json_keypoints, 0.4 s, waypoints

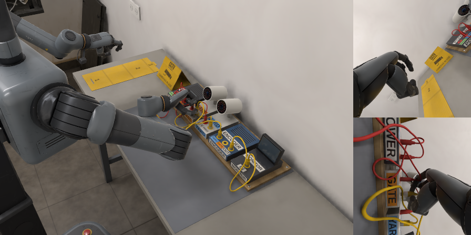R 634 -145 76, 48 -75 -45, 86 32 39, 1, tips 16 32 108, 25 55 109, 6 45 63, -14 43 56. L 545 282 196, 56 14 -82, -80 34 -49, 12, tips 18 -26 107, 26 -66 109, 6 -44 75, -13 -41 66. Base. Camera -178 -808 927, 54 53 -65, 70 -71 1
{"right": {"points": [576.4, -54.8, 130.1, 624.8, -148.3, 71.5, 643.3, -141.5, 79.8], "thumb": [15.5, 32.5, 107.8], "index": [24.7, 55.3, 109.2], "middle": [5.6, 45.3, 63.1], "ring": [-13.6, 43.2, 55.9]}, "left": {"points": [477.2, 265.7, 293.5, 531.6, 287.6, 187.6, 557.5, 276.4, 203.5], "thumb": [17.5, -26.2, 107.5], "index": [25.7, -66.4, 108.8], "middle": [5.6, -43.9, 75.0], "ring": [-13.2, -40.7, 66.1]}, "base": [0.0, 0.0, 0.000]}

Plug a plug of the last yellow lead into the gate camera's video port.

{"right": {"points": [583.1, -52.8, 134.0, 631.5, -145.5, 74.3, 648.9, -139.2, 82.0], "thumb": [17.9, 40.4, 104.7], "index": [24.2, 47.4, 104.6], "middle": [5.6, 44.4, 62.8], "ring": [-13.4, 43.3, 56.0]}, "left": {"points": [476.8, 265.3, 293.4, 531.2, 287.6, 187.5, 557.7, 276.0, 203.8], "thumb": [17.6, -26.1, 107.5], "index": [25.9, -67.6, 108.9], "middle": [5.6, -43.7, 75.5], "ring": [-13.5, -40.6, 65.9]}}
